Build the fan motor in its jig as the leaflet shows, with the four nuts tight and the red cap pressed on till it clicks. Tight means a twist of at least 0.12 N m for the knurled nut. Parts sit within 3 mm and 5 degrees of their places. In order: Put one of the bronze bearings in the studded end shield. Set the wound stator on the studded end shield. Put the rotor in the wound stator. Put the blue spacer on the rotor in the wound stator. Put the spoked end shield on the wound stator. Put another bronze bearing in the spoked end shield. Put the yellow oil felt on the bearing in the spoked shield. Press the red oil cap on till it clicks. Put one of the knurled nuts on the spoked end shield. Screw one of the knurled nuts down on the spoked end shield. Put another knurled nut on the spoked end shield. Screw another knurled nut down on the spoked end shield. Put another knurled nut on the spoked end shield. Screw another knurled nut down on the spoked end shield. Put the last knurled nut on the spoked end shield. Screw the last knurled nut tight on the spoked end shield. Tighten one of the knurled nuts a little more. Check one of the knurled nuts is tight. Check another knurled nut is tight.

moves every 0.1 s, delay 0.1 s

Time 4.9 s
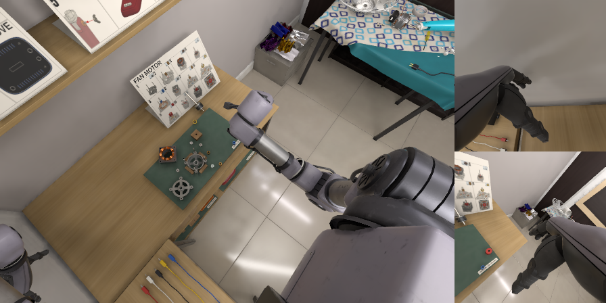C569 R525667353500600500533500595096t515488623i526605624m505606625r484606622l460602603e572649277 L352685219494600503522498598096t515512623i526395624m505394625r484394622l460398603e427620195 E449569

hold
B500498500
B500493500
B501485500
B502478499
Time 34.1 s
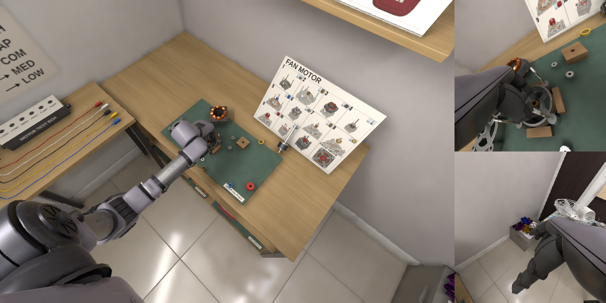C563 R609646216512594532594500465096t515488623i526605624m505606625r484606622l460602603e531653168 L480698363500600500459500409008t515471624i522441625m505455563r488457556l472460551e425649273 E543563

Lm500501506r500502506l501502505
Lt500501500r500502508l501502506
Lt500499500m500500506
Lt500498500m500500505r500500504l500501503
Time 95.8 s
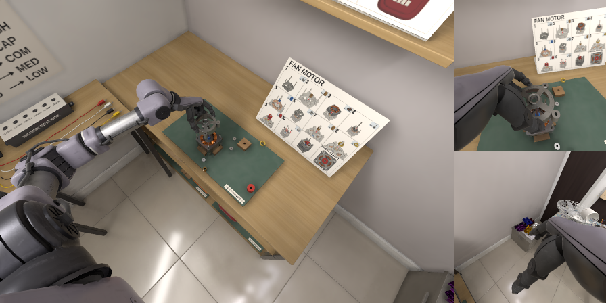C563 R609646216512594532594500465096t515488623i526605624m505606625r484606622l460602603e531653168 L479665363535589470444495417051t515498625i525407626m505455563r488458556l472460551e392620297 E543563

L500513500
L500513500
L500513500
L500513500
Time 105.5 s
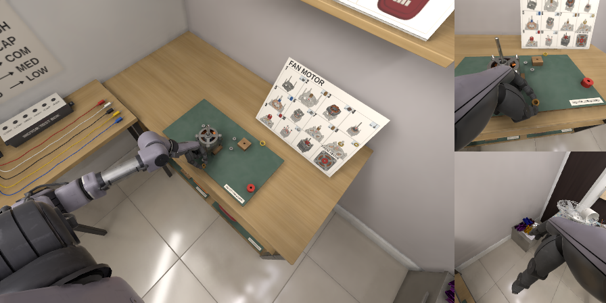C563 R609646215512594532594500465096t515488623i526605624m505606625r484606622l460602603e531653168 L476689333542581459445487418003t515468624i521442625m505456568r488459560l473461555e386629276 E543563

L500451512500508500500
L500453511500508500500
L502455512499508500500
L502460516499508500500
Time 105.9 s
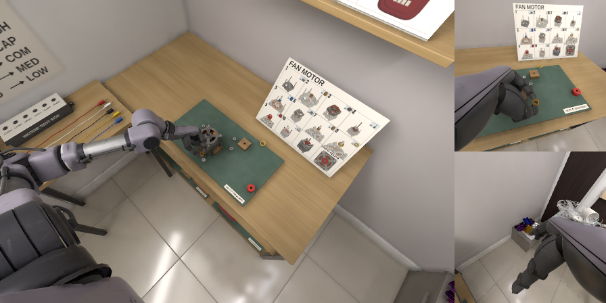C563 R609646216511594532594500465096t515488623i526605624m505606625r484606622l460602603e531653168 L476668338536582455435487425003t515468624i521442625m505456568r488459560l473461555e378606295 E543563

L503467524500507500500t502495499i499506498
L503477531500507500500m500500499
L503487537500508499500t502496499
L504494544500508499500i499505499
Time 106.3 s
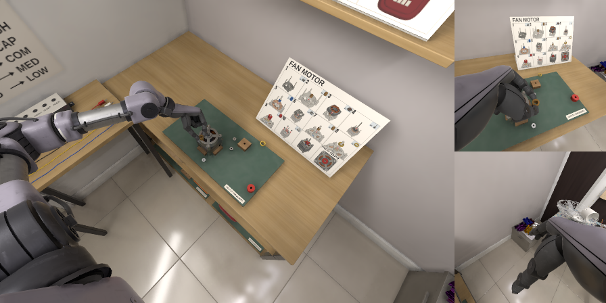C563 R609646215512594532594500465096t515488623i526605624m505606625r484606622l460602603e531653168 L477658351531582451427487433003t515468624i521442625m505456567r488459560l473461555e384605303 E543563

L505498547500507500500t501495499
L505500544500507500500
L503501528500505501500
hold
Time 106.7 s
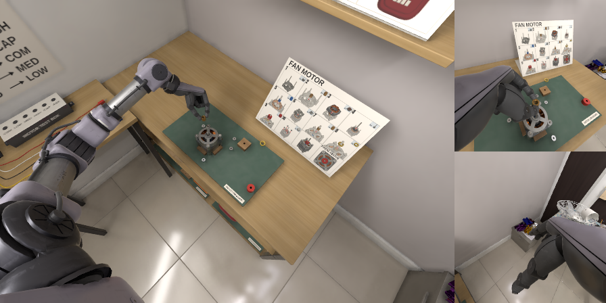C563 R609646216512594532594500465096t515488623i526605624m505606625r484606622l460602603e531653168 L479657368527581448421488440003t515468624i521442626m505456567r488459560l473461555e405619309 E543563

hold
hold
L503506496
L504513491
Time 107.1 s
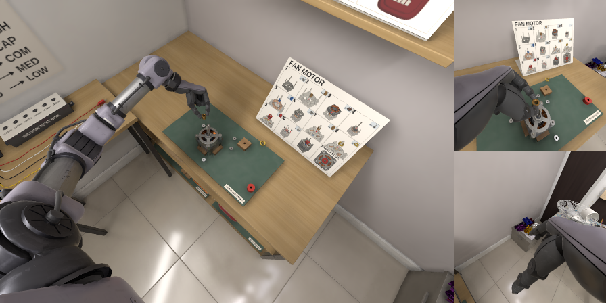C563 R609646216512594532594500465096t515488623i526605624m505606625r484606622l460602603e531653168 L478657368526581448421487440003t515468624i521442626m505456567r488459560l473461555e405619309 E543563

L504516489
L503514491
L502512495
L501512498
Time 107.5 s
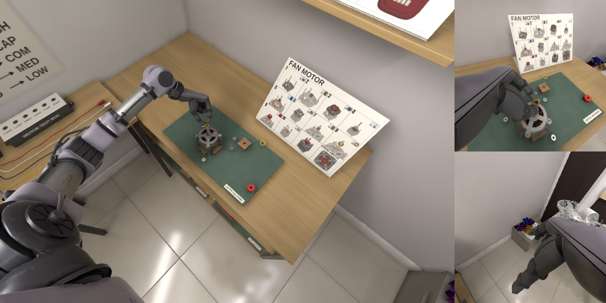C563 R609646216512594532594500465096t515488623i526605624m505606625r484606622l460602603e531653168 L480664364526581448421487440003t515468624i521442626m505456567r488459560l473461555e405623306 E543563

L500512500
L500513500
L500516500
L500518500
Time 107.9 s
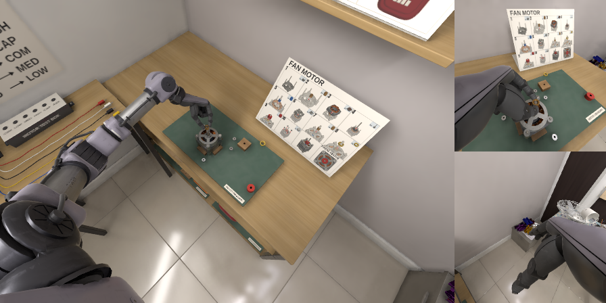C563 R609646216512594532594500465096t515488623i526605624m505606625r484606622l460602603e531653168 L480670364526581448421487440003t515468624i521442626m505456567r488459560l473461555e408625304 E543563

L500518500
L500517500
L499515500
L500510500
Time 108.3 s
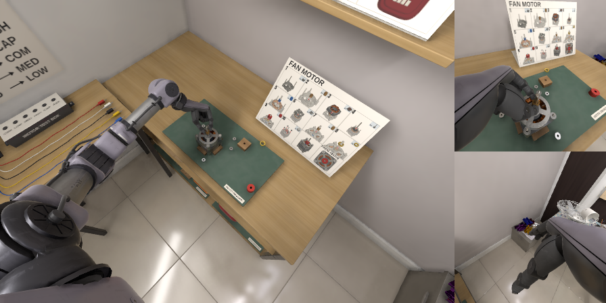C563 R609646216512594532594500465096t515488623i526605624m505606625r484606622l460602603e531653168 L480678364526581448421487440003t515468624i521442626m505456567r488459560l473461555e411628303 E543563

L500505500
hold
hold
hold
L499501501
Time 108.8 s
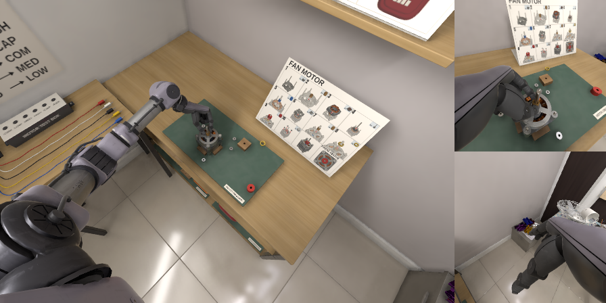C563 R609646216512594532594500465096t515488623i526605624m505606625r484606622l460602603e531653168 L480679364526581448421487440003t515468624i521442626m505456567r488459560l473461555e412629303 E543563

L499502501
L500503500
L500504500
L500505500
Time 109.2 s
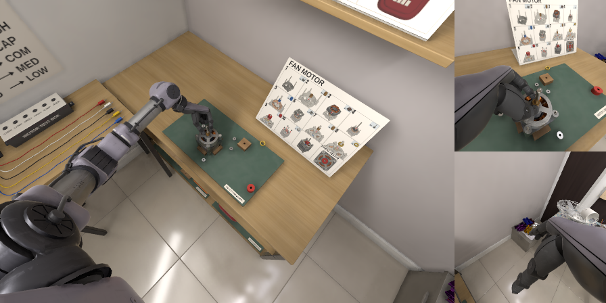C563 R609646216512594532594500465096t515488623i526605624m505606625r484606622l460602603e531653168 L480680364526581448421487440003t515467624i521442626m505456567r488459560l473461555e413629303 E543563

L500505500
hold
L499501500
hold
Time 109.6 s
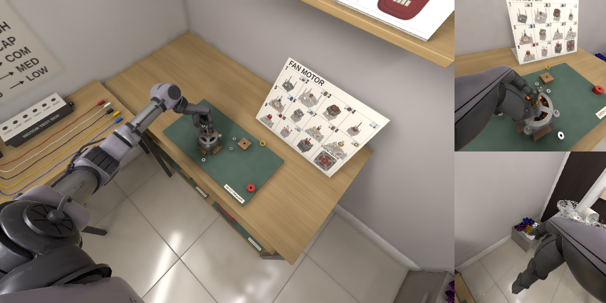C563 R609646216512594532594500465096t515488623i526605624m505606625r484606622l460602603e531653168 L480681364526581448421487440003t515468624i521443626m505456567r488459560l473461555e413629303 E543563

hold
Lt501498500i500503499
Lt500499500i500501500
Lt500501500i500499500
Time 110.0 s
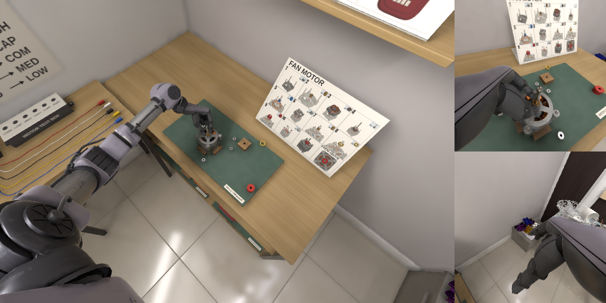C563 R609646216512594532594500465096t515488623i526605624m505606625r484606622l460602603e531653168 L480681364526581448421487440004t515468625i521442626m505456567r488459560l473461555e413629303 E543563

hold
Lt500501500i500498500
Lt500501500i500498500
Lt500505500i500494500
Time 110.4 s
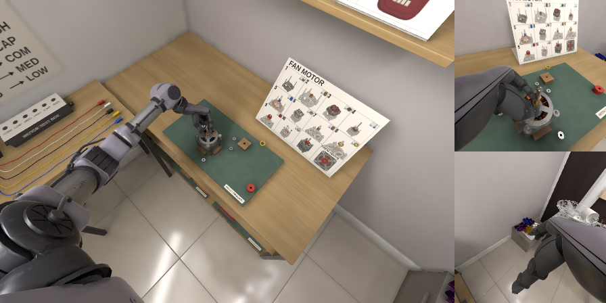C563 R609646216512594532594500465096t515488623i526605624m505606625r484606622l460602603e531653168 L480681364526581448421487440006t515469625i521441626m505456567r488459560l473461555e413629303 E543563

Li501491500m500500503r500501503l500501502
Lt500503500i501491500m500500505r500501504l500501503
Li500496500m500500505r500501504l500501504
Lt500499500i500501500m500500504r500500503
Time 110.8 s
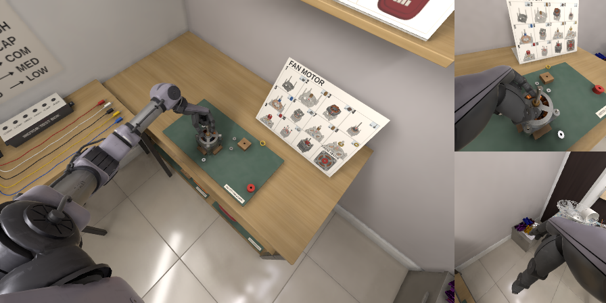C563 R609646216512594532594500465096t515488623i526605624m505606625r484606622l460602603e531653168 L480682364526581448421487440014t515474625i522432626m505457572r489460564l473462558e413629303 E543563

hold
hold
hold
L500488500
L500474500
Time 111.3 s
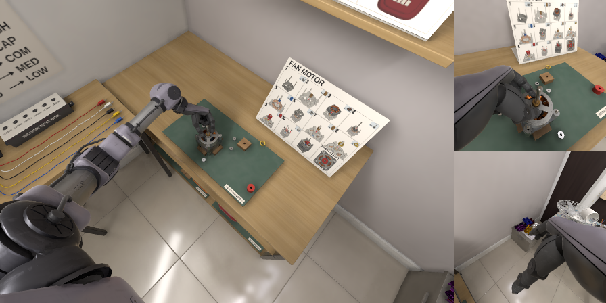C563 R609646216512594532594500465096t515488623i526605624m505606625r484606622l460602603e531653168 L480680364526581448421487440012t515473625i522434626m505457574r489460566l473462559e412629303 E543563

L500463500
L500462500
L500475500
hold
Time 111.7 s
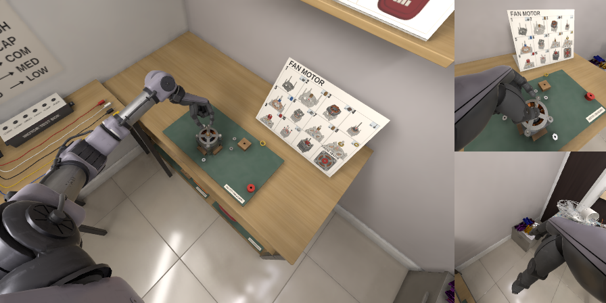C563 R609646216512594532594500465096t515488623i526605624m505606625r484606622l460602603e531653168 L480665364526582448421487440012t515473625i522434626m505457574r489460566l473462559e406623305 E543563

hold
L500500500
hold
Lt500504500i501495501
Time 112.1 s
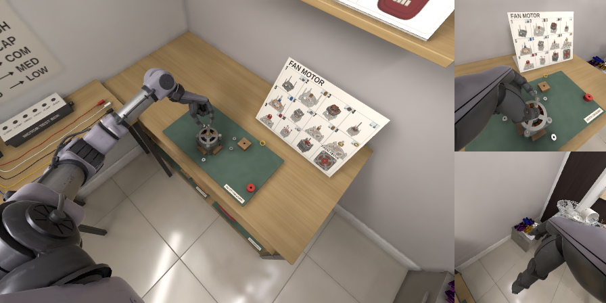C563 R609646216512594532594500465096t515488623i526605624m505606625r484606622l460602603e531653168 L480665364526581448421487440012t515473625i522434626m505457574r489460566l473462559e406623305 E543563

Lt500516502i502482503
Lt500529501i503469501
Lt500533498i503469497
Lt500524496i502480496
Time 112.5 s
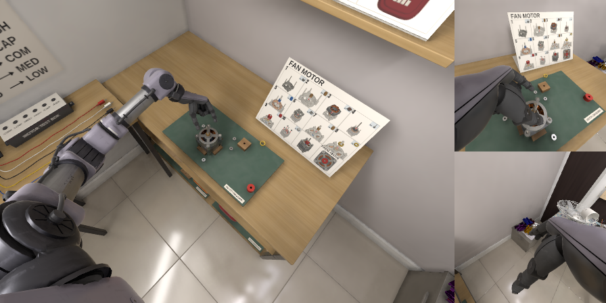C563 R609646216512594532594500465096t515488623i526605624m505606625r484606622l460602603e531653168 L480665364526581448421487440046t515494627i524409628m505457574r489460566l473462559e406623305 E543563

hold
hold
hold
hold
hold
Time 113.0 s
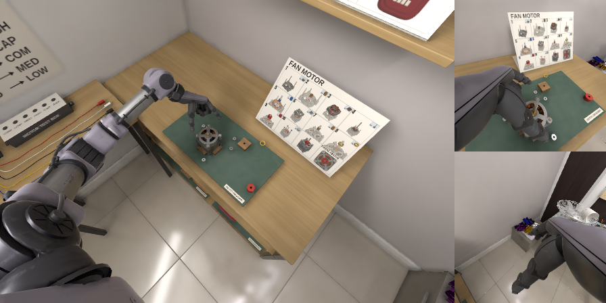C563 R609646216512594532594500465096t515488623i526605624m505606625r484606622l460602603e531653168 L480665364526581448421487440071t515512623i526395625m505457574r489460566l473462559e406623305 E543563

hold
L522500500502497501500t500494501i500501500
L544500500504495502500t500490502i499504501
L554499499504494502500t500488501i499507501
L553499499505493503500t500488499i499509501
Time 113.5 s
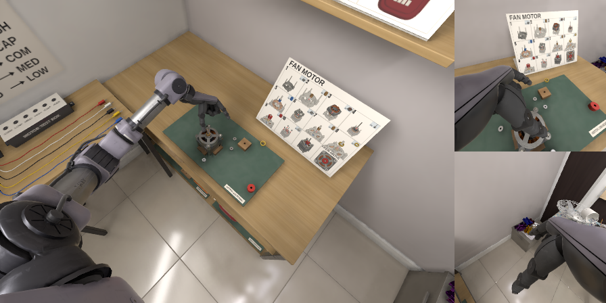C563 R609646216512594532594500465096t515488623i526605624m505606625r484606622l460602603e531653168 L495665364527584453425488435060t515503624i525400626m505457574r489460566l473462559e419631303 E543563

L551499499505493503500t500489493i499510500
L551500499505494503500t500489489i499510496
L549504500505494503500t500490486i499510492
L546510500505493503500t500490490i499509488
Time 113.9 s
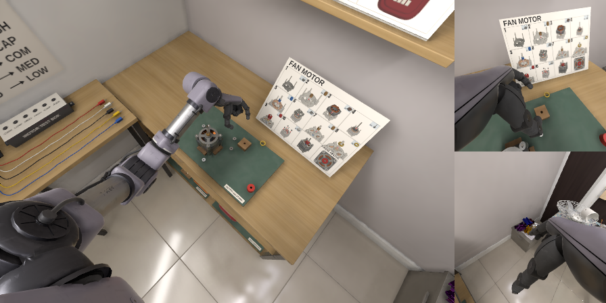C563 R609646216512594532594500465096t515488623i526605624m505606625r484606622l460602603e531653168 L517666365528588462432490427037t515487614i524415622m505457574r489460566l473462559e444638298 E543563

L539520499505493504500t500490495i499509488
L531530498505493504500t500497499i499509492
L524539499505493504500t500497499
L521546499505493504500t500498500
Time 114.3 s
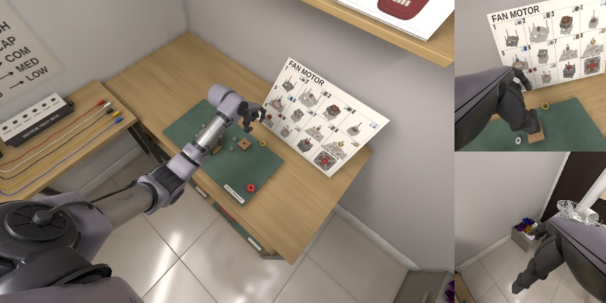C563 R609646216512594532594500465096t515488623i526605624m505606625r484606622l460602603e531653168 L530676365526591469440491421024t515480609i523425610m505457574r489460566l473462559e458639293 E543563

L519548499505493503500i499504500
L517545499504494503500t500499500i500502499
L510528499503496502500t500501500i500501500
L503510500i500502499
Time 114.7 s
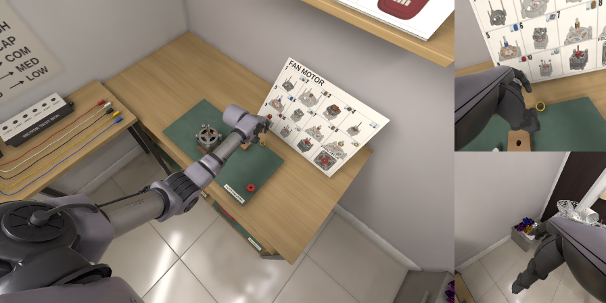C563 R609646216512594532594500465096t515488623i526605624m505606625r484606622l460602603e531653168 L538695365524594477448493415020t515478609i523429609m505457574r489460566l473462559e470639288 E543563

Lt501498499i500504499m500500498r500500498l500500498
Lt500500499i500501500m500500501r500500501l500500501
Lt500499500m500500501r500500501l500500501
Li500498501
L501506499499500501500
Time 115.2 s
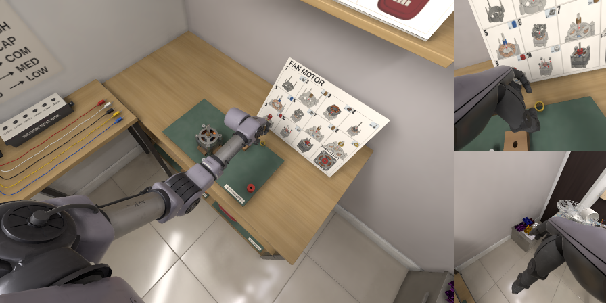C563 R609646216512594532594500465096t515488623i526605624m505606625r484606622l460602603e531653168 L538696365524594478448493415019t516478608i523430609m505457574r489460566l473462560e470639287 E543563

L503516498499501502500
L504520497499501501500
L504517496
L502512497
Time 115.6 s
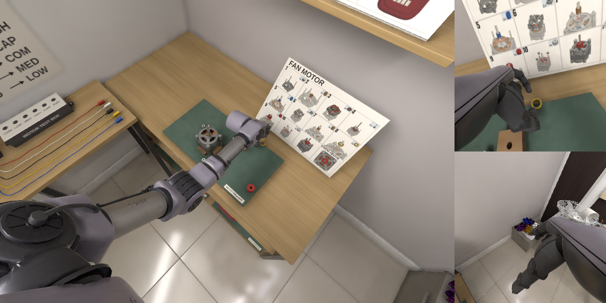C563 R609646216512594532594500465096t515488623i526605624m505606625r484606622l460602603e531653168 L539701364523594476447491415019t516477608i523430610m505457574r489460566l473462560e472637288 E543563

L502510497500500501500
L502507498
L501504499
hold
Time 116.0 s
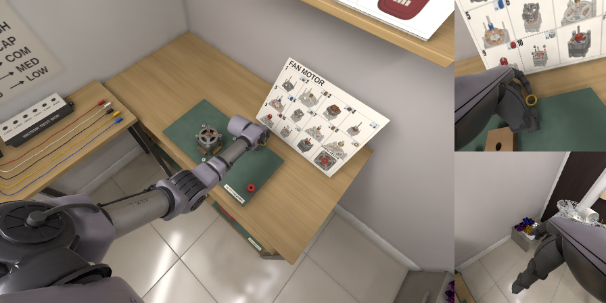C563 R609646216512594532594500465096t515488623i526605624m505606625r484606622l460602603e531653168 L540706363522595476447490415019t516477608i523430610m505457574r489460566l473462560e474636288 E543563

hold
L500501500t500501500
hold
L500501500
hold
Lt499500501
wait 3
L500502500
hold
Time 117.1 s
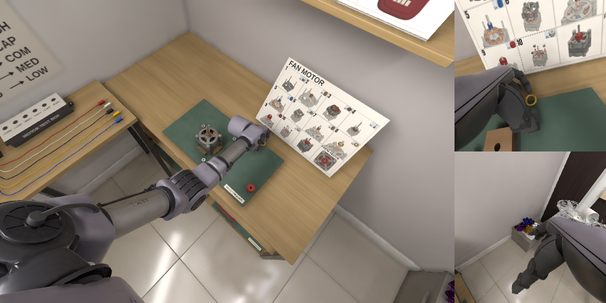C563 R609646216512594532594500465096t515488623i526605624m505606625r484606622l460602603e531653168 L540706363522595476448490415020t516478608i523430610m505457574r489460566l473462560e474636289 E543563

Lt499500501
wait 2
L499502499500500499500
L498501498501499498500t499498501i500502500
Lt500495500i500505500
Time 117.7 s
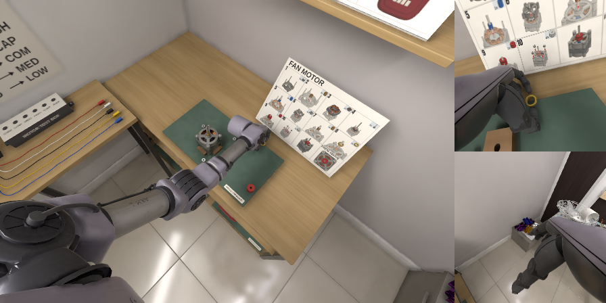C563 R609646216512594532594500465096t515488623i526605624m505606625r484606622l460602603e531653168 L540706363523594476448492415019t516478609i523430610m505457574r489460566l473462560e473637288 E543563

hold
Li500505500
L500501500i500505500
Lt499498500i499505500
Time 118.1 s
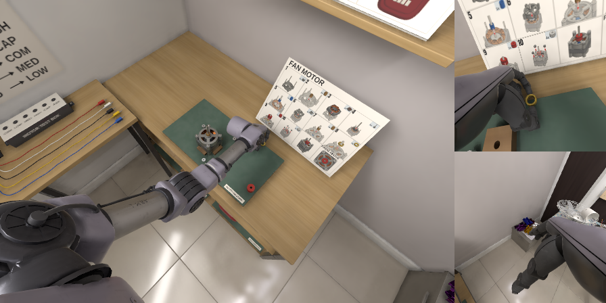C563 R609646216512594532594500465096t515488623i526605624m505606625r484606622l460602603e531653168 L540706362523594477448492415013t516475608i522436610m505457574r489460566l473462560e473637287 E543563

Lt499497501i499505500
Lt500498501
Lt500498499i500502498m500500499r500500499l500500499
Lt500496498i500503497m500500497r500500497l500500497
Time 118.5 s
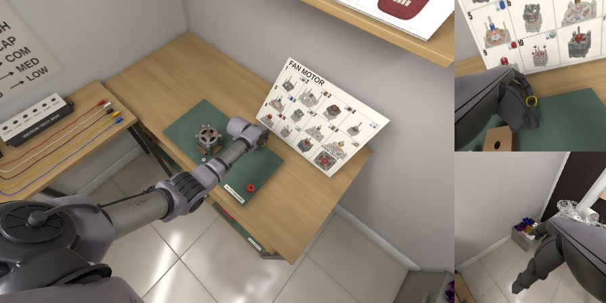C563 R609646216512594532594500465096t515488623i526605624m505606625r484606622l460602603e531653168 L540706363524594477448492415011t516474609i522440610m505457574r489460566l473462560e473637287 E543563

hold
Lt500496499i500505498m500500497r500500497l500500497
Lm500500497r500500497l500500498
Lm500500497l500500498
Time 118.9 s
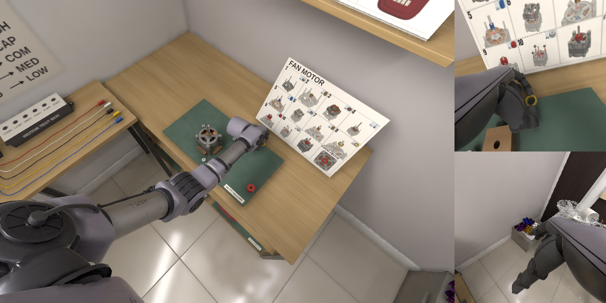C563 R609646216512594532594500465096t515488623i526605624m505606625r484606622l460602603e531653168 L540706362524594477448492415010t516473608i522439609m505457570r489460562l473462556e473637287 E543563

Lm500500497r500500497l500500498
L500500500
L500497500m500500497r500499498l500499498
L500494500i500504498
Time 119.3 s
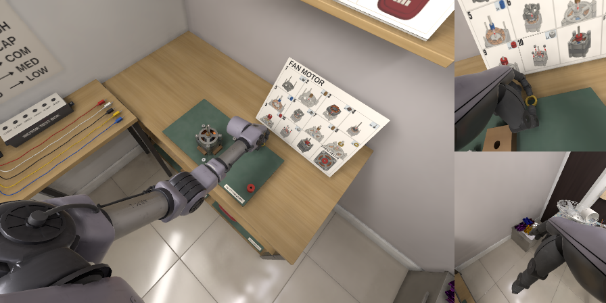C563 R609646216512594532594500465096t515488623i526605624m505606625r484606622l460602603e531653168 L540705362523594477448492415010t515472608i522439610m505456567r489460559l473462554e473638287 E543563

L500492500t501498500i500503499m500499499r500499499l500499499
L500490500m500500501r500499501l500499501
L500486500r500500501l500500501
L500483500m500500502
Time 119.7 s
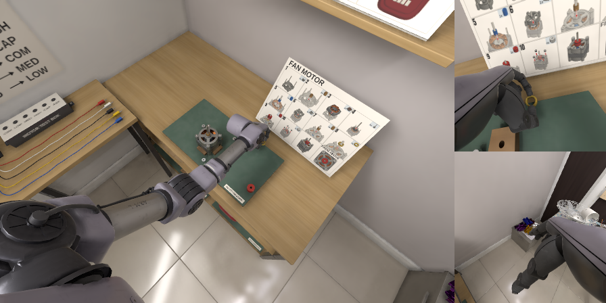C563 R609646216512594532594500465096t515488623i526605624m505606625r484606622l460602603e531653168 L540701362524594477448492415010t516473609i522439610m505456567r488458559l473461554e472639286 E543563

L500489500
hold
hold
L494480501500499500500
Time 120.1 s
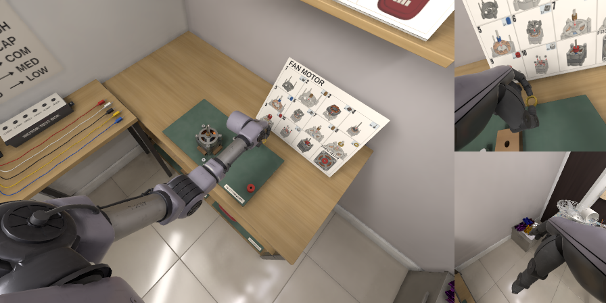C563 R609646216512594532594500465096t515488623i526605624m505606625r484606622l460602603e531653168 L540698362524594477448492415010t516473609i522439610m505456568r488459559l473461554e471639286 E543563

L487459501500498500500
L483452501500498500500
L483453500500497500500
L483454500499497500500i500504499r500500501l500500501
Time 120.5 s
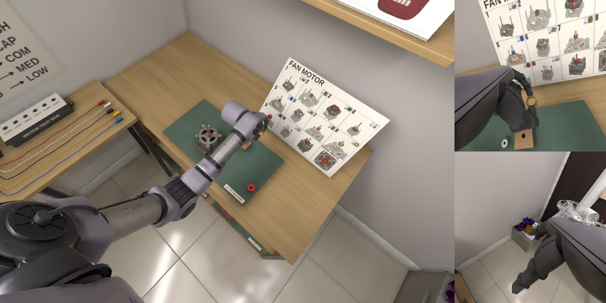C563 R609646216511594532594500465096t515488623i526605624m505606625r484606622l460602603e532653168 L534682363524595478451493413010t516473609i522439610m505456568r488459559l473461554e467641284 E543563

L482457500499498500500t501497498m500500499
L476464501499498500500t501495498i500505498r500500499l500499500
L469472501499497501500t500494498i499506498m500500498r500499498l500499499
L462484501499497501500m500500498l500499498
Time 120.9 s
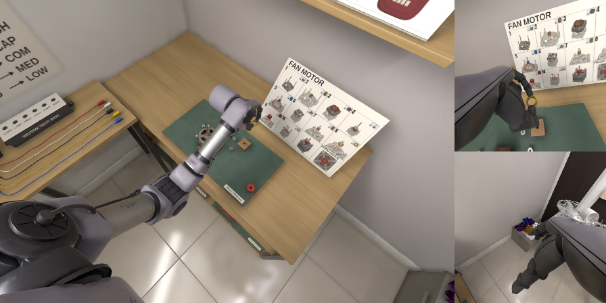C563 R609646216511594532594500465096t515488623i526605624m505606625r484606622l460602603e531653168 L523663363525595479456492411010t516473608i522440610m505456567r488459559l472461554e457643287 E543563

L457492502500498500500
L452497502500498500500t502495498r500500499
L450499502499497500500
L449500502499497500500
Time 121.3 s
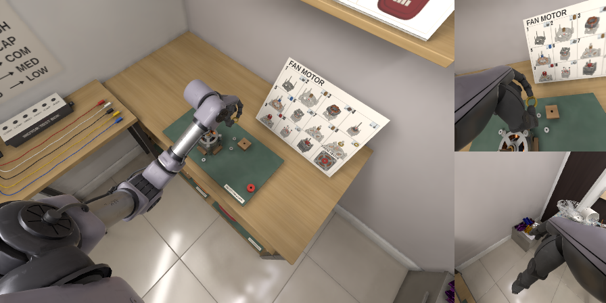C563 R609646216511594532594500465096t515488623i526605624m505606625r484606622l460602603e532653168 L506661364526595480459492409009t515472608i522440611m505456565r488458558l472460553e441644289 E543563

L449500502500497500500t501496499i500505497
L450500502500497499500r500500501
L454500502t501497499i500504498m500500501l500501501
L472500501499499500500m500500502r500501502
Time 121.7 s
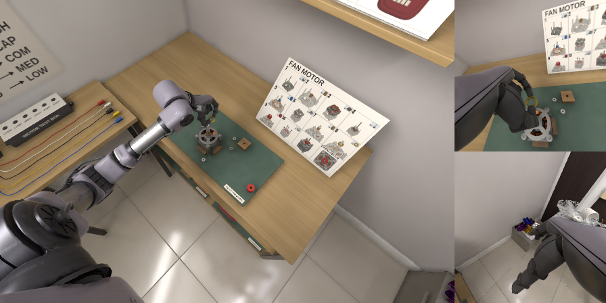C563 R609646216511594532594500465096t515488623i526605624m505606625r484606622l460602603e532653168 L483661364527595482463492407010t515473609i522440610m505456565r488458558l472460553e410636292 E543563

L492500500l500501502
hold
hold
hold
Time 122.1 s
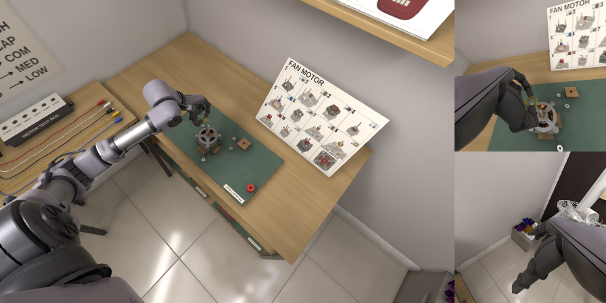C563 R609646216512594532594500465096t515488623i526605624m505606625r484606622l460602603e531653168 L479661364527594481463492407010t516473609i522440611m505456567r488459560l473461555e398628294 E543563

hold
L503508498
L505516497
L505518496
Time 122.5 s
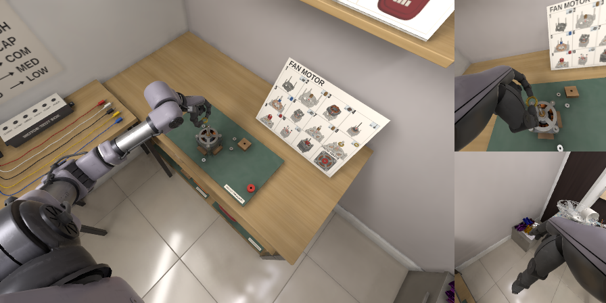C563 R609646216512594532594500465096t515488623i526605624m505606625r484606622l460602603e531653168 L480664364527594481463491407010t516473609i522440611m505456567r488459560l473461555e401631292 E543563

L503517497
L501517499
L501518500501500500500
L500520500
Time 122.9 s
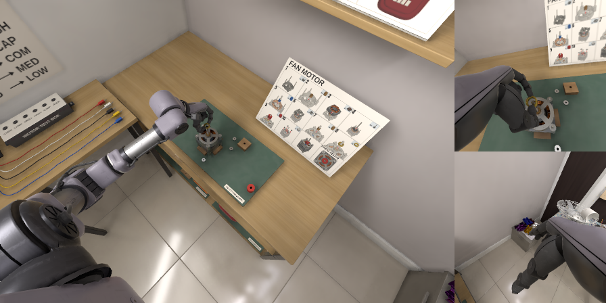C563 R609646216512594532594500465096t515488623i526605624m505606625r484606622l460602603e531653168 L481671363527594481463492407010t516473609i522440611m505456567r488459560l473461555e404635289 E543563

L500522500
L500520500
L500514500
L500507500
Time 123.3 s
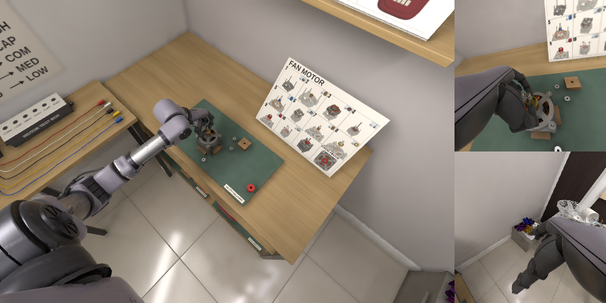C563 R609646216512594532594500465096t515488623i526605624m505606625r484606622l460602603e531653168 L481680363527594481463492407010t516473609i522440611m505456567r488459560l473461555e408639285 E543563

hold
L500500500
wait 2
L500501500499500501500
L500501500499501503500
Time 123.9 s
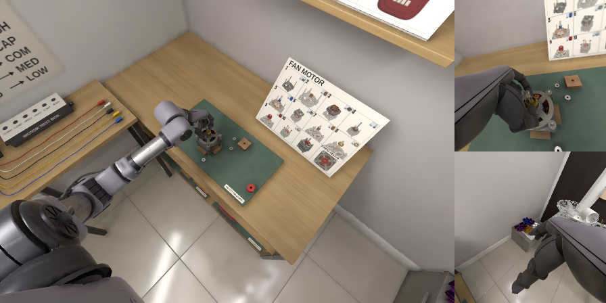C563 R609646216512594532594500465096t515488623i526605624m505606625r484606622l460602603e531653168 L481681363527595482463492407010t516473609i522440611m505456567r488459560l473461555e408639284 E543563

L501501500499501504500
L501502500499501504500
L501503499498501504500
L500502499499501503500
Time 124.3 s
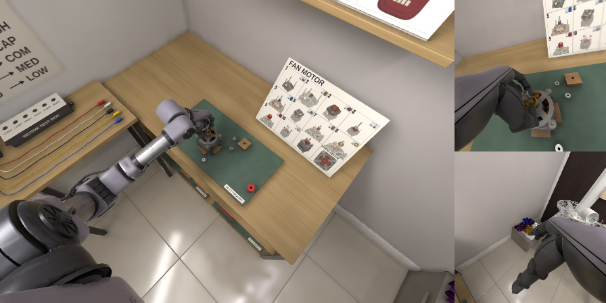C563 R609646216512594532594500465096t515488623i526605624m505606625r484606622l460602603e531653168 L481682363521596479463488408010t516473609i522440611m505456567r488459560l473461555e412641285 E543563

L500500500500501502500
L500500500
hold
hold
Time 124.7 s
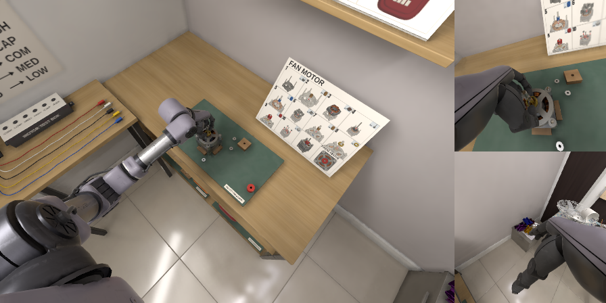C563 R609646216512594532594500465096t515488623i526605624m505606625r484606622l460602603e531653168 L481682363518596479462487408010t516473609i522440611m505456567r488459560l473461555e413641285 E543563

L500501500
L500502500
L501503500
L501503500
